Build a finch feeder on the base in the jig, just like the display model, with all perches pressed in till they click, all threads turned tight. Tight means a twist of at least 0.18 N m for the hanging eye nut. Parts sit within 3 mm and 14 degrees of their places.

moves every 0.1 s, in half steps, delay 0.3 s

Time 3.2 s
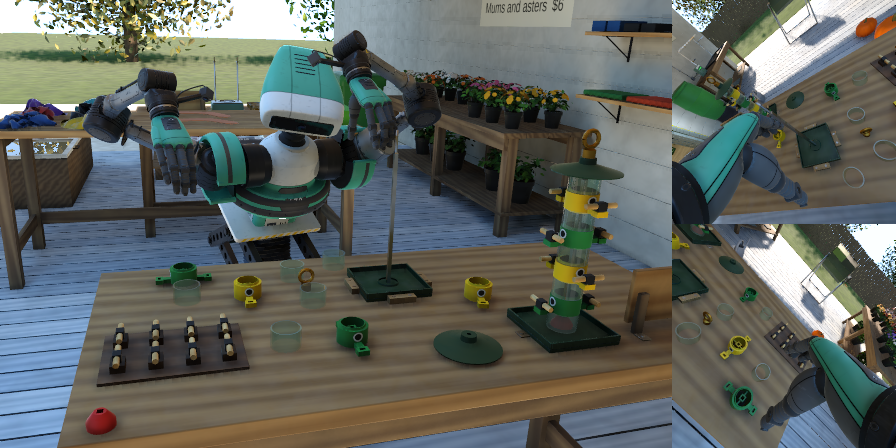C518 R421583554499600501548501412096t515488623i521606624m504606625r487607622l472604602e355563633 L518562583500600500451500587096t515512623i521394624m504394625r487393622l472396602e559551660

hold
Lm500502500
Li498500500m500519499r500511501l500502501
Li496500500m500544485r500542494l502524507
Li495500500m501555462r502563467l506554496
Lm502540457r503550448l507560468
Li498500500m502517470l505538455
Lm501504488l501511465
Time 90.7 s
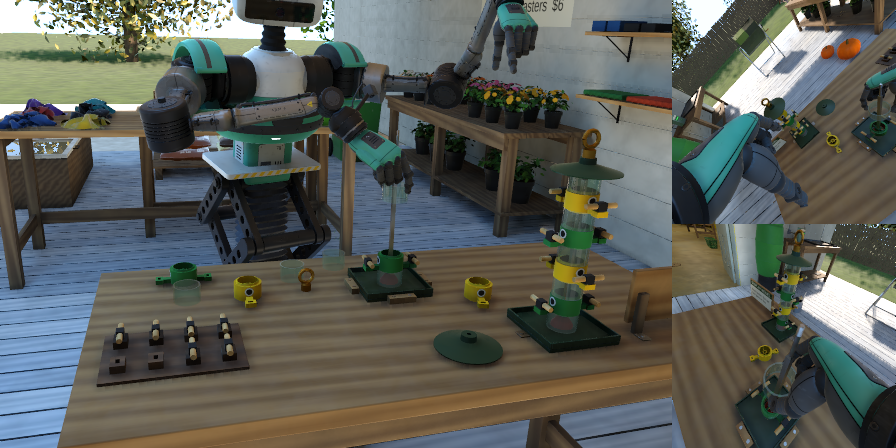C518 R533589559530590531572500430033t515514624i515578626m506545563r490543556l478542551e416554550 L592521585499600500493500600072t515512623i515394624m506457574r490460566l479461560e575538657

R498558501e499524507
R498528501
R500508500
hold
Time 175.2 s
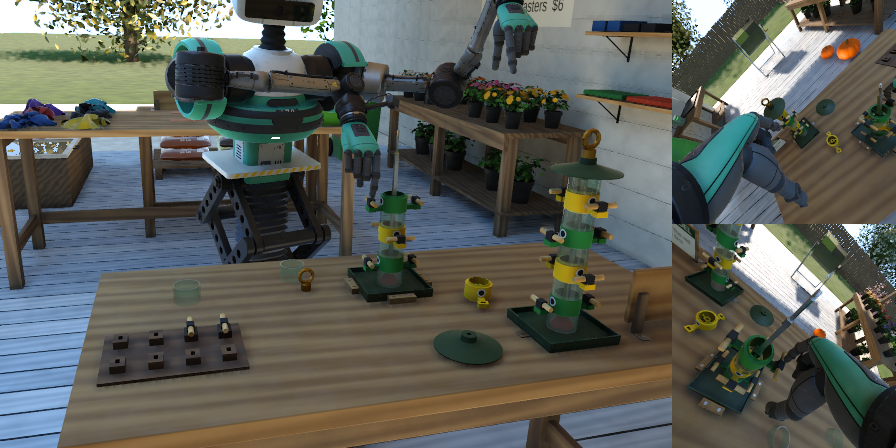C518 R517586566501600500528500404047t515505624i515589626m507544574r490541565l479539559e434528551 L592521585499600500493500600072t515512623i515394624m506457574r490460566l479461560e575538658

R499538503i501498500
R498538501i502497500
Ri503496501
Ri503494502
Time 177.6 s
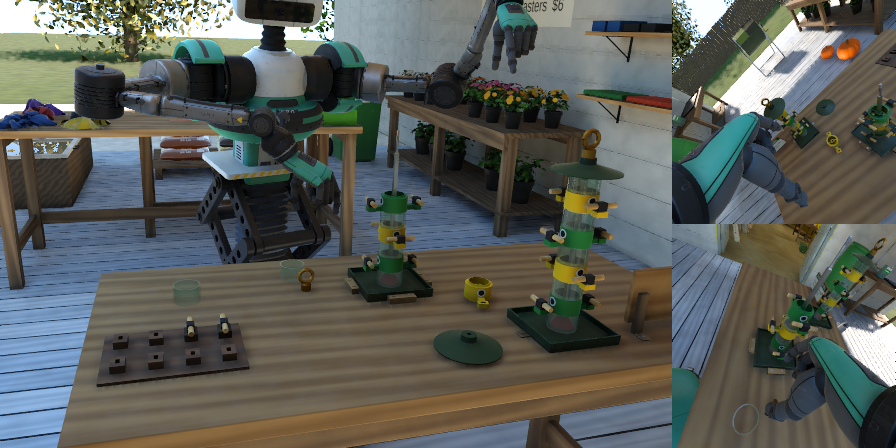C518 R489599561499597523600501498049t515503624i515590625m507544574r490541566l479539559e383539554 L592521585499600500493500600072t515512623i515394624m506457574r490460566l479461560e575538658

R477550512513426505500e566526482
R478550514511426506500e574528485
R479552516510430509500e578530488
R483550516509434509500e579526491
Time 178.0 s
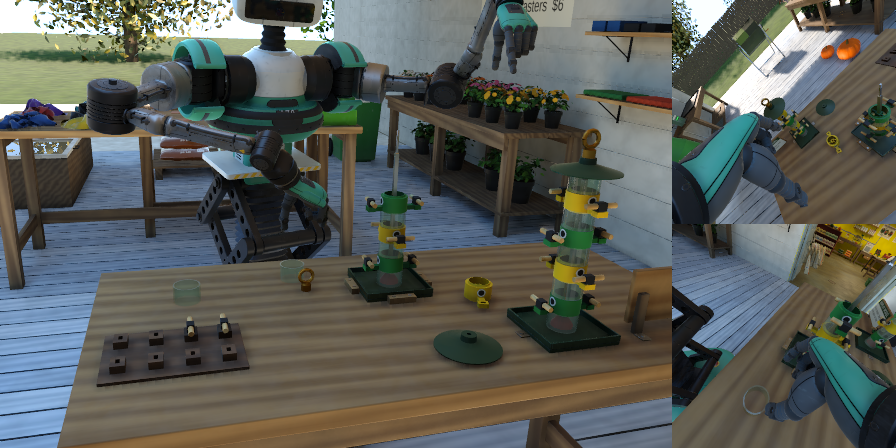C518 R483609563483594529587500549049t515503624i515590625m507544574r490541566l479539559e392545551 L592521585499600500493500600072t515512623i515394624m506457574r490460566l479461560e575538658

R489544514506448508500
R494532507502462505500
R496518502499480503500
R498508501500492500500
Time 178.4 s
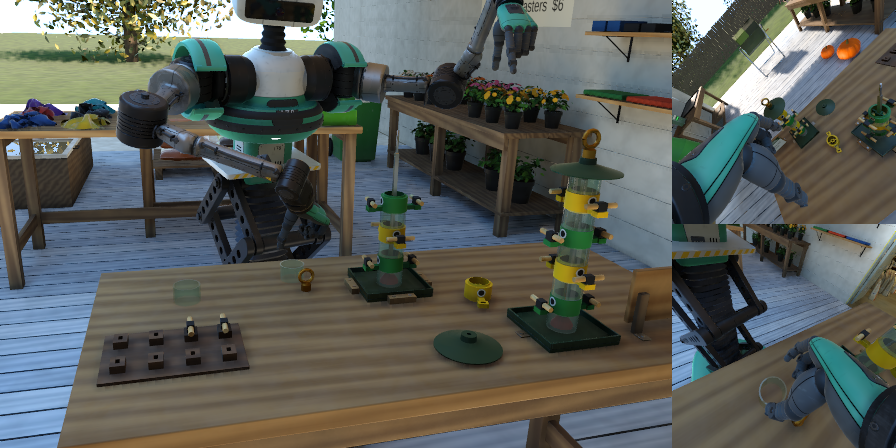C518 R479619566466591524557499582049t515503624i515590625m507544574r490541566l479539559e408551549 L592521585499600500493500600072t515512623i515394624m506457574r490460566l479461560e575538658

R498500501500498500500
hold
hold
hold
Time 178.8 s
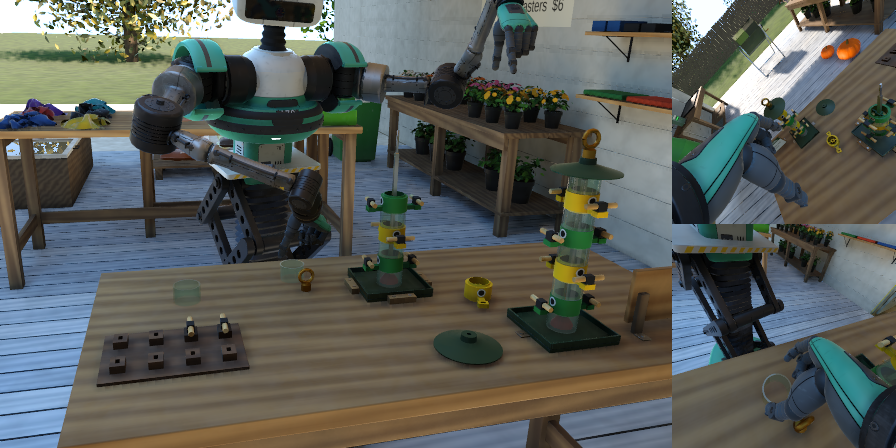C518 R478622566463590521549500587049t515503624i515590625m507544574r490541566l479539559e411552550 L592521585499600500493500600072t515512623i515394624m506457574r490460566l479461560e575538657

R500500500
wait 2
R502516499
R502532499501502502500
R500544500
R500542500
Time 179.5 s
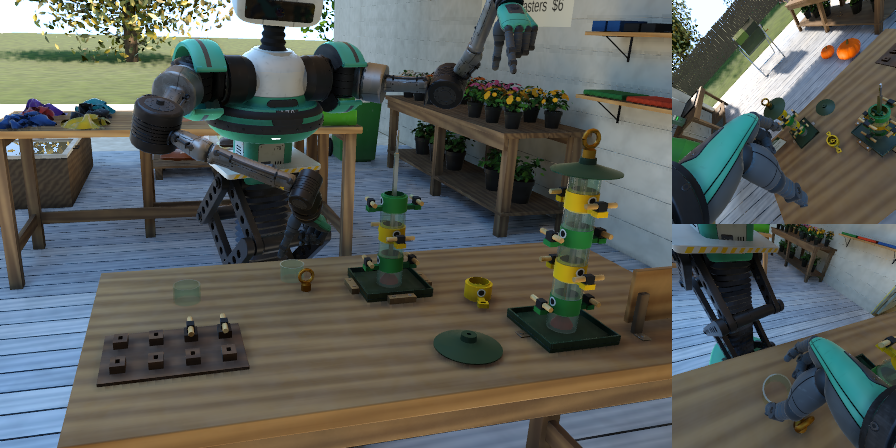C518 R478622566463590521549500587049t515503624i515590625m507544574r490541566l479539559e412553550 L592521585499600500493500600072t515512623i515394624m506457574r490460566l479461560e575538657

R501536502
R500524500t500503500i500498500
R500514500t500505500i500495500
Rt500505500
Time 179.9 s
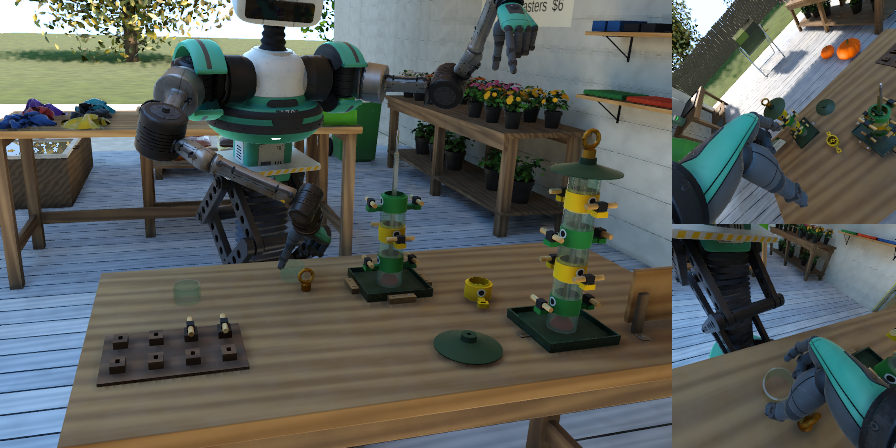C518 R479630566462590522550500587049t515503624i515590625m507544574r490541566l479539559e414557551 L592521585499600500493500600072t515512623i515394624m506457574r490460566l479461560e575538657

Rt500505500i500495500
Rt500504500i500495500
Rt500504500i500495500
Rt500504500i500495500
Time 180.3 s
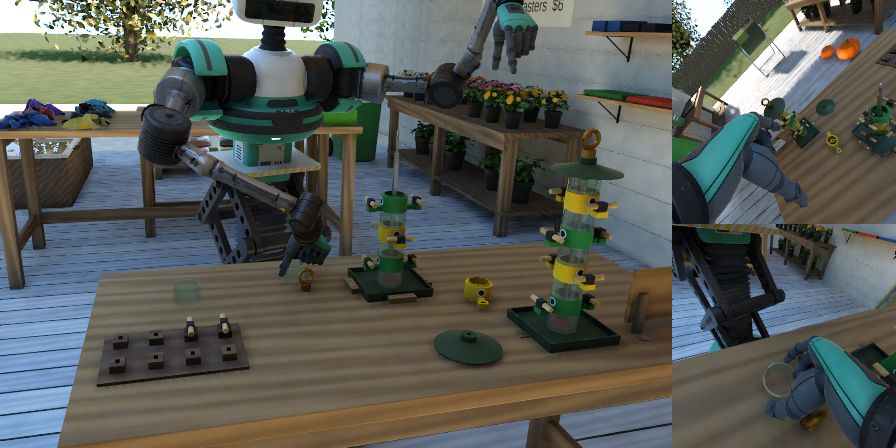C518 R479633566462590522550500587042t515508624i515586625m507544574r490541566l479539559e414558551 L592521585499600500493500600072t515512623i515394624m506457574r490460566l479461560e575538657

Ri500495500
Rt500501500i500498500
Rt500506500i500493500m500500498r500500499l500500499
Rt501512499i501488499m500500497r500500497l500500497
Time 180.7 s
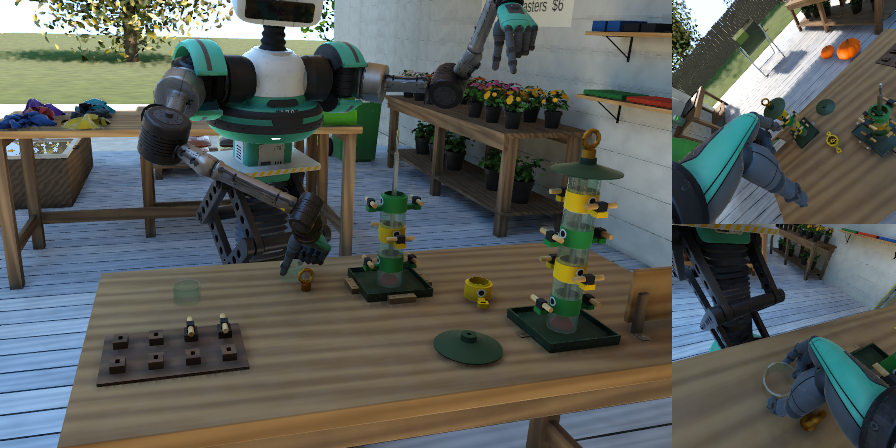C518 R479633566462590522550500587035t515512624i515580626m507544574r490541566l479539559e414558551 L592521585499600500493500600072t515512623i515394624m506457574r490460566l479461560e575538657

Rt501515498i501486498m500500497
R500496500t501517498i501485498m500500497r500500497l501500497
R500476500i501484497m500500497r500500497l501501498e496482495
R502450499500504500500m500500497l501501498
R505420498500510500500m500500497r500500497l500500498
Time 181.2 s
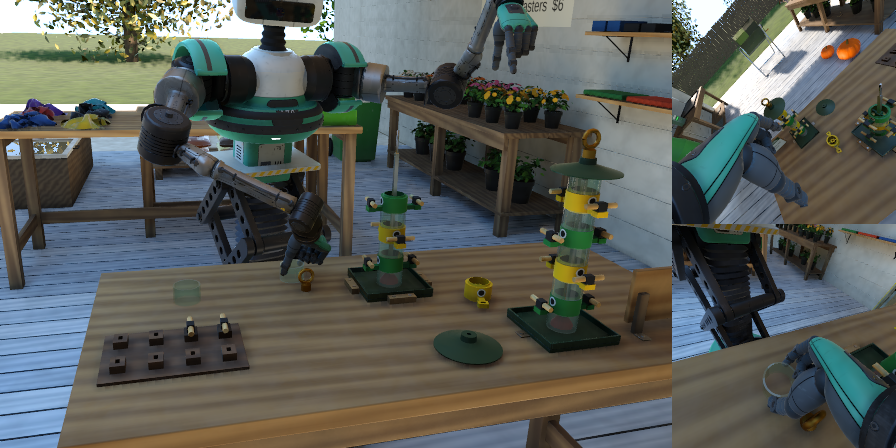C518 R479633566462590522550500587033t515513624i515578626m507544571r490540563l479539556e414558551 L592521585499600500493500600072t515512623i515394624m506457574r490460566l479461560e575538657

R511396495500516500500
R519380489500522500500i502485498m500500497r500501497l500500498e476450491
R527376486501526502500e482446493
R533376485501528502500m500500497r500501498l500501498e487450495
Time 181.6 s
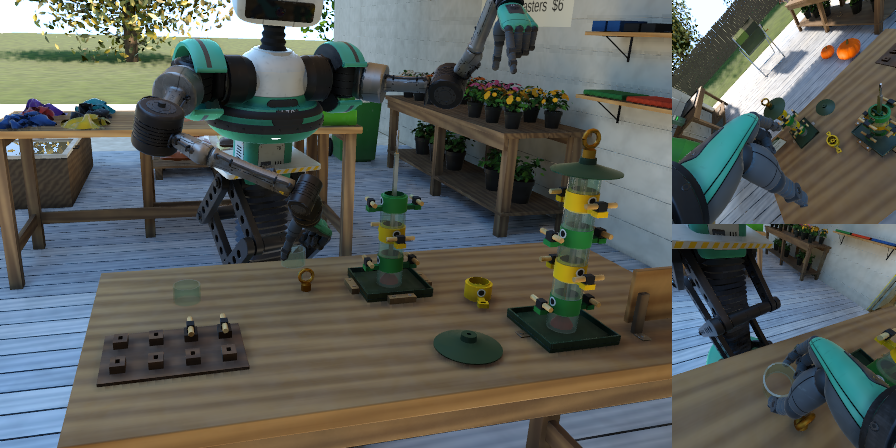C518 R480618566464590524555500584033t515513624i514578625m507544567r490540560l479540554e410551549 L592521585499600500493500600072t515512623i515394624m506457574r490460566l479461560e575538658

R538376487500532500500e492456497
R543378488500534500500e495456498
R548380490502536499500m500501499r500501499l500501499e502454499
R553384492502538499500e506456499
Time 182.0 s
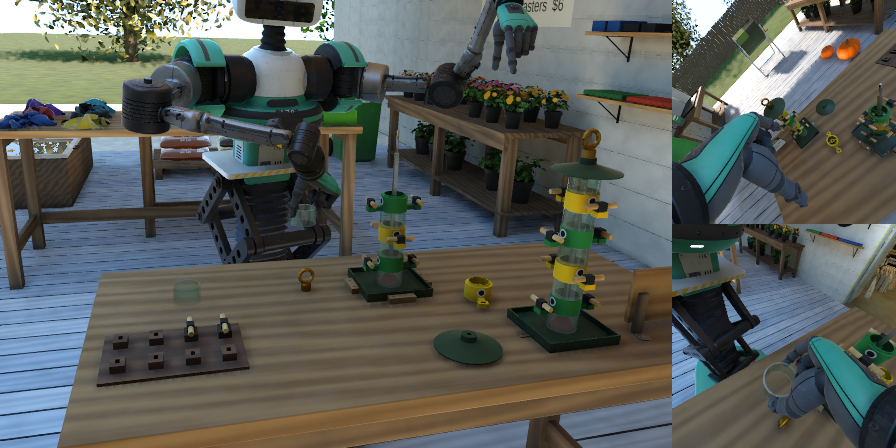C518 R487593563469590530571501571033t515513624i515578625m507544564r490541557l478541552e407541548 L592521585499600500493500600072t515512623i515394624m506457574r490460566l479461560e575538658

R560384491500540500500e513456501
R564390491500540500500e525452502
R571392493500540500500
R579402496500540500500
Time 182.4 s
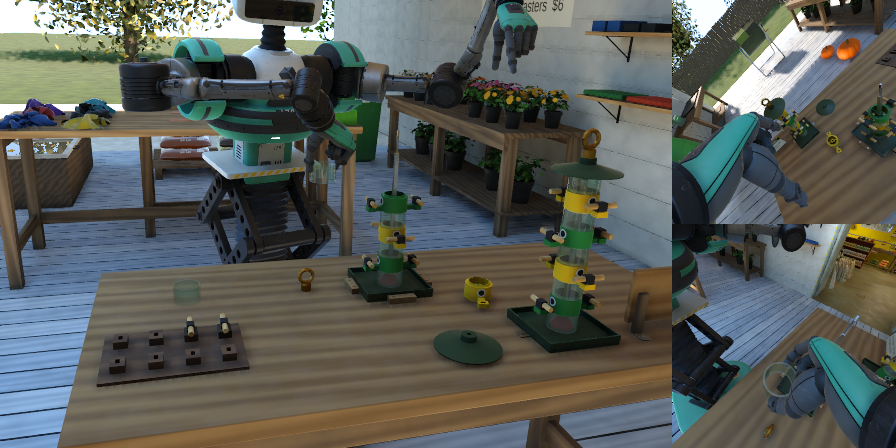C518 R498568561478590538587500549034t515513624i515578625m507545563r490542556l478542551e408532548 L592521585499600500493500600072t515512623i515394624m506457574r490460566l479461560e575538658

R586412497500540500500
R596426495502538499500e563452514
R599444496502534499500
R583472496499528498500
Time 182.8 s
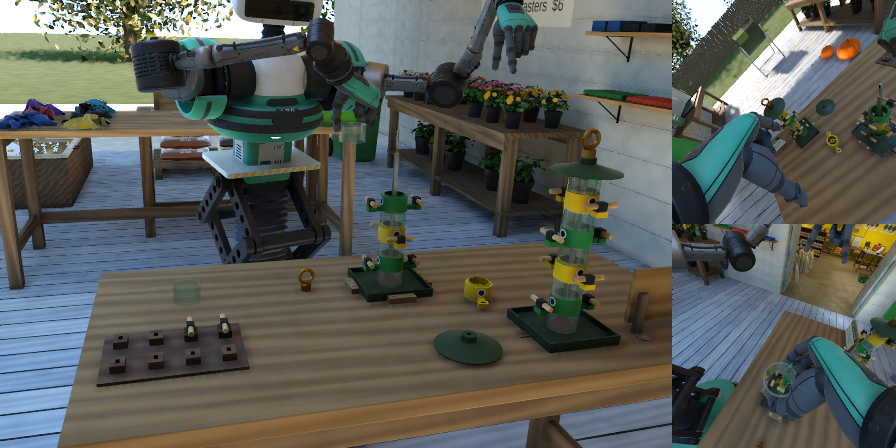C518 R515548560489590542597501523034t515513624i515578625m507545563r490542556l478542551e417522549 L592521585499600500493500600072t515512623i515394624m506457574r490460566l479461560e575538658

R560498497497520499500
R531528497499512498500
R511554500
R499584498500502500500
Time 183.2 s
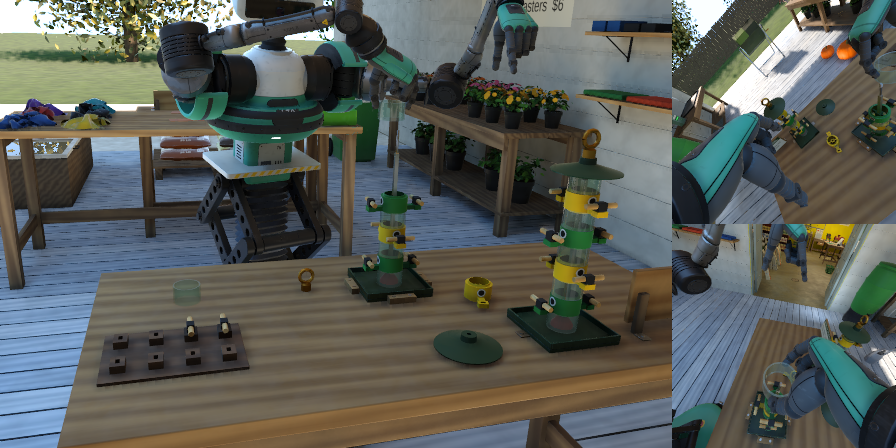C518 R532540559498590544600501503034t515513624i515578625m507545563r490542556l478542551e429516552 L592521585499600500493500600072t515512623i515394624m506457574r490460566l479461560e575538658

R499604498e491538489
R500612500e491540491
R500606500e492542492
R500582500
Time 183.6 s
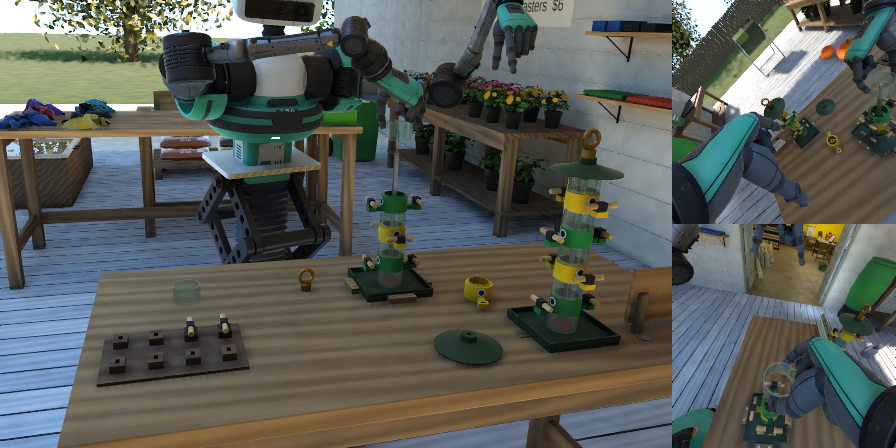C518 R534556559499590544600501501034t515513624i515578625m507545563r490542556l478542551e428522551 L592521585499600500493500600072t515512623i515394624m506457574r490460566l479461560e575538658

R498558501
R498528501
hold
R500500500
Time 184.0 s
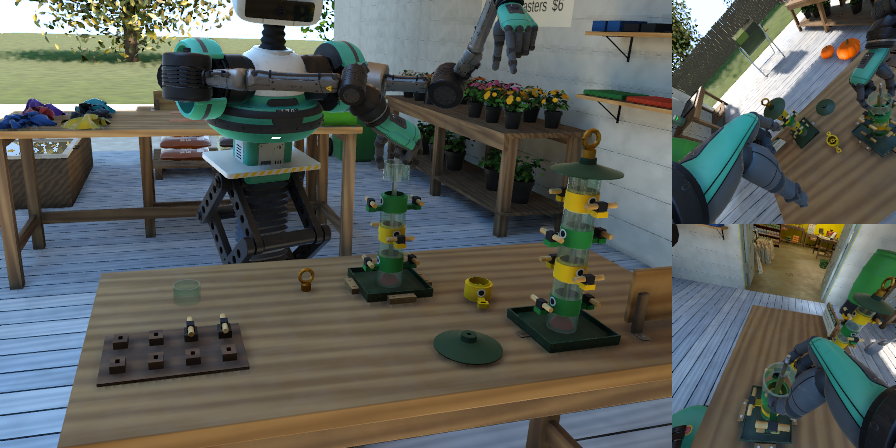C518 R534573559499590544600501501034t515513624i515578625m507545563r490542556l478542551e427529550 L592521585499600500493500600072t515512623i515394624m506457574r490460566l479461560e575538658

hold
hold
R500498500
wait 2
R497510499497500499500
R496522500
R496526500
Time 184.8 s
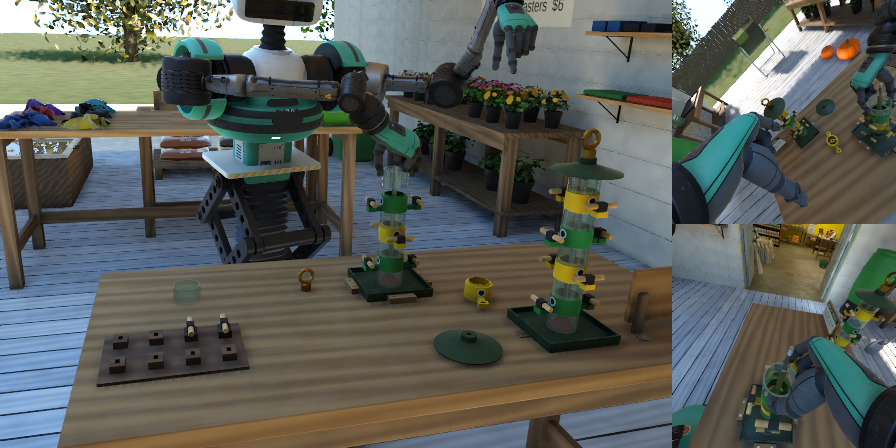C518 R534575559499590544600501501034t515513624i515578625m507545563r490542556l478542551e427530549 L592521585499600500493500600072t515512623i515394624m506457574r490460566l479461560e575538658

R498518501
R498510501
hold
R500500500
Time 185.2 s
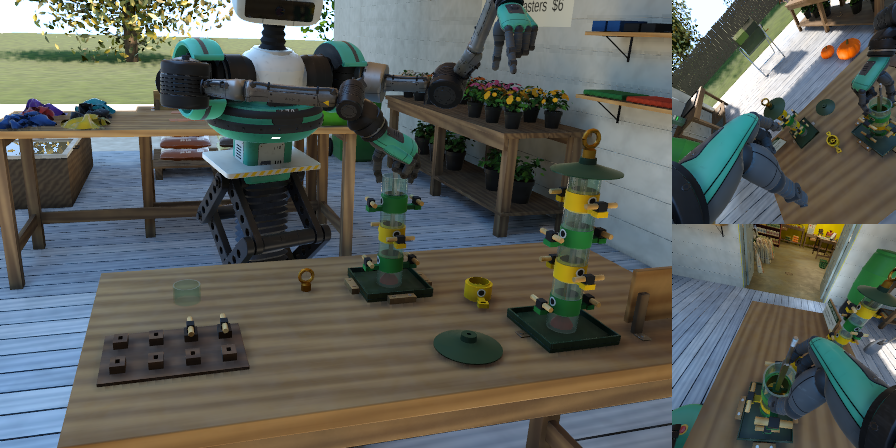C518 R533580558500590543600500501034t515513624i515578625m507545563r490542556l478542551e426532549 L592521585499600500493500600072t515512623i515394624m506457574r490460566l479461560e575538658

hold
Rt501512499i501489499r500501500 L499502498t500497501i500502501
Rt500504500i500496500 L498520495500498500500t500492502i500508502e504512514
Rt500499500i500501500r500499500 L494546487499494503500t500489501i500512501e508524527
Rt500499500i500501500r500499500 L494578476500490504500t500489500i500510500e506542528
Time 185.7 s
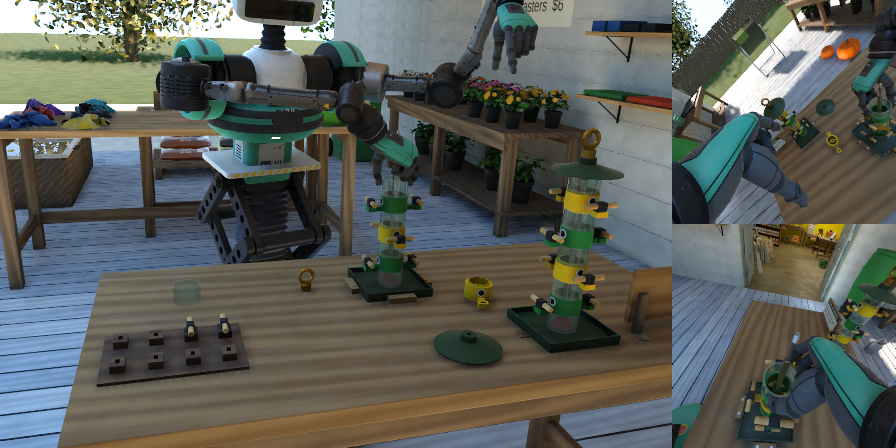C518 R533580558500590543600500501034t515513624i515578626m507545563r490542556l478542551e426533549 L592521585499600500493500600071t515512623i515395624m506457574r490460566l479461560e575538658

Rt500498500i500502500 L494602466499486507500t500488502i500509502m500500499r500500499l500499499e501556522
Rt500498500i500502500 L494620457500482509500t500501500i500498500m500499500r499500500l500499500e495564518
R499496498t500495500i500506500m500500502r500500501l500499501 L494626452498480510500t500495500i500504500m500499500r499500500
R500478489t500495500i500507500m500499505r500498503 L493626449496476511500t501473497i502527497m500500498r500500498l501500498
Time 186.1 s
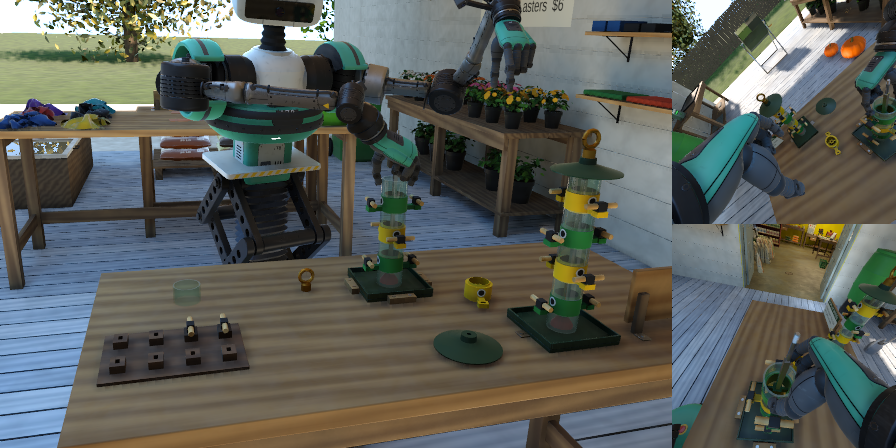C518 R533580559500590543600500501037t514511624i515581626m507545563r490542556l478542551e426533549 L591536580497600499486500599051t515498625i515408626m506457574r490460566l478461560e576545662

R498462481m500500506r500499506l501498505e503480501 L493626449495470513500t503451490i504548489m500500497r500500497e481568502
R494460472496504500500t501498500m500500506l501499504 L494626448494466516500t499508499i499486498m500501501r500500501l501500500e477566497
R484474463492510501500m500500506r500500503 L495626450494462516500t499524501i498474501r500500502l500500502
R460496443486522502500r500500502l501499503 L492626451492458517500t499515502i498486501m500500502
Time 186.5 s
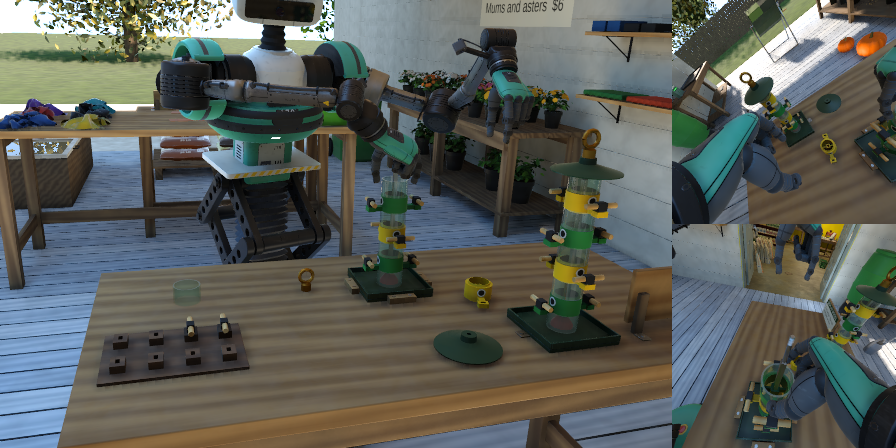C518 R533576556500590543600500501045t514506625i515588626m507544568r491540560l478540553e427531549 L589562570489599496469500595010t516471623i517436624m506456572r490460564l479461558e573559664

R436516425479532503500m500499503r500500502 L487626451488456516500t500502500i500503499
R416536419473540503500l500499502e403476499 L485626452486452517500t500503500i500499500
R405546424472542506500r500500502l500500502e402472506 L484624454485450515500t500512500i500488500
R399556431473542508500e411476511 L482622460484452514500
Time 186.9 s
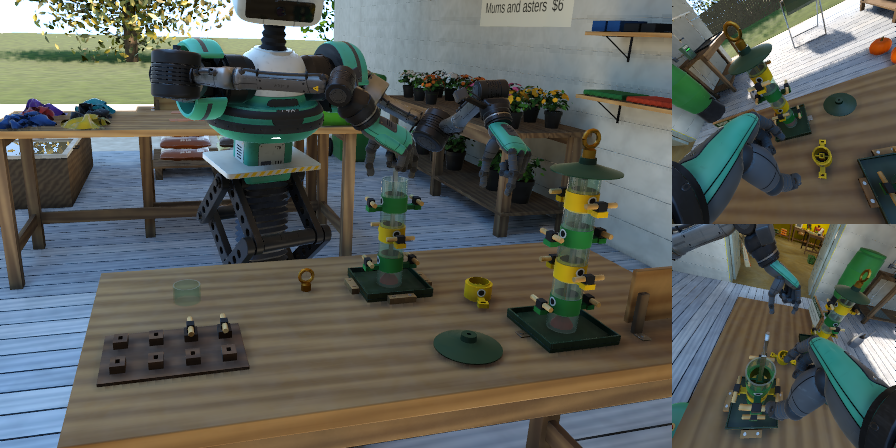C518 R526575545504594533599501486046t515505624i515588626m507544574r491540564l479539557e418527549 L588588559479597486443500582032t515486624i515421626m506456574r490460566l479461560e568571664

R399562435474540509500 L480612465483458512500t500506500
R402572441479534512500 L482590475487466510500
R406578441483530510500 L488560483492476506500
R415582441484524509500e456520509 L494528492496486502500
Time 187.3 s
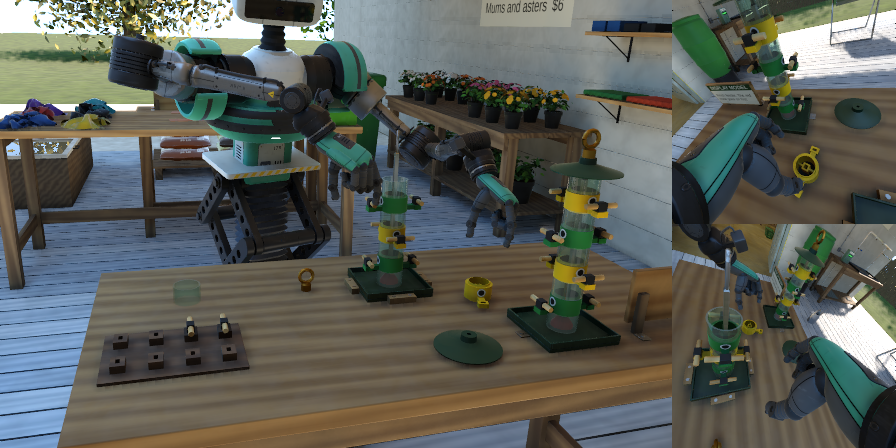C518 R506586529506599513591500458046t515505624i515588626m507543574r491540565l479539559e399522550 L584613550477592469420500560049t515497625i515409626m506456574r490460566l479461560e559583663

R424578446488518507500e470518507
R444560457492512506500 L500500500
R461540471
R480522485499502503500
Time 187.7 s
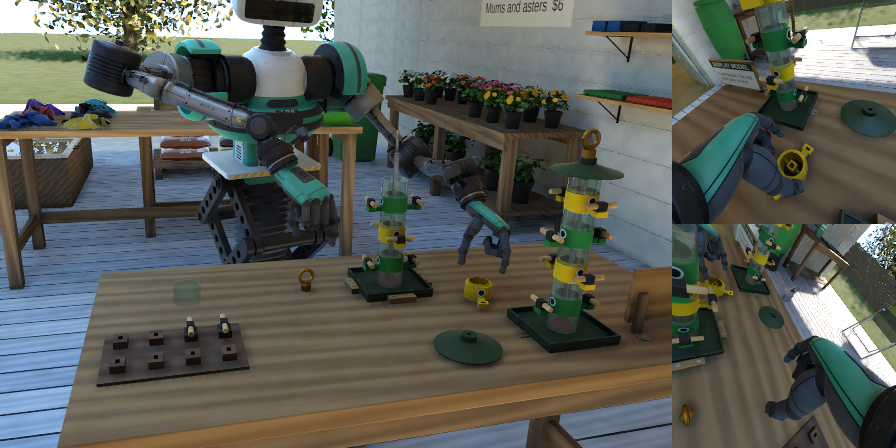C518 R488603517502600502582500442046t515505624i515588626m507543574r491541566l479539559e390526552 L582622547478590463413499550050t515498625i515409626m506456574r490460566l479461560e554588661

hold
hold
hold
hold
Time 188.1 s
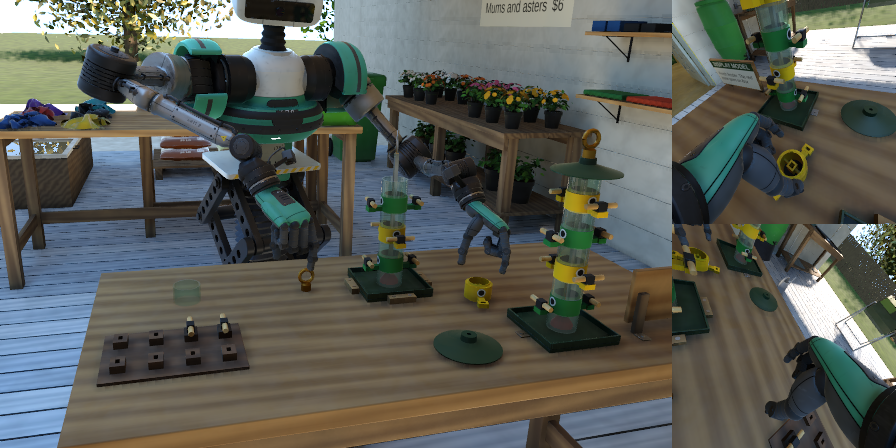C518 R482608513500600500580500440046t515505624i515588626m507543574r491540566l479539559e388528553 L582621547478590463414500550050t515498625i515409626m506456574r490460566l479461560e554587661

hold
hold
L498516501498500501500
L498532501
L497544503
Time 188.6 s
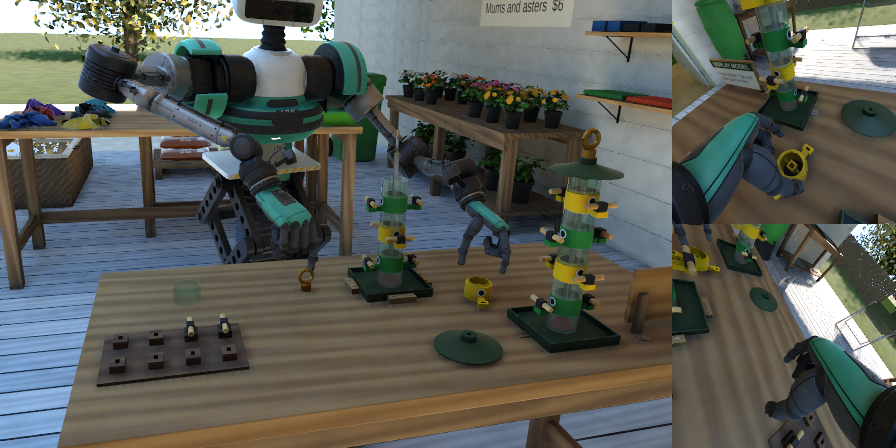C518 R482608513500600500580500440046t515505624i515588626m507543574r491540566l479539559e388528553 L582621547478590463414500550050t515498625i515409626m506456574r490460566l479461560e554587661

L498542501
L500538500
L500526500t500499500i500502500
L500512500t500496500i500504500
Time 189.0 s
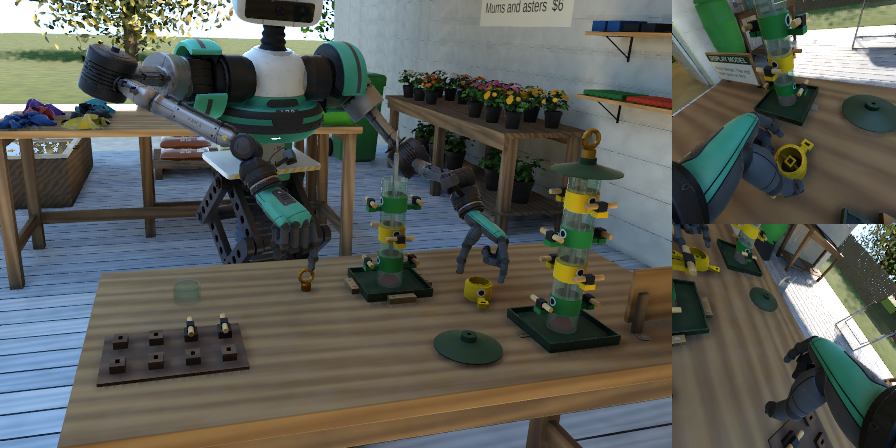C518 R482608513500600500580500440046t515505624i515588626m507543574r491541566l479539559e388528553 L582629548478590462414500550050t515498625i515409626m506456574r490460566l479461560e552589662

Li500504500
Lt500496500i500504500
Lt500496500i500505500
hold
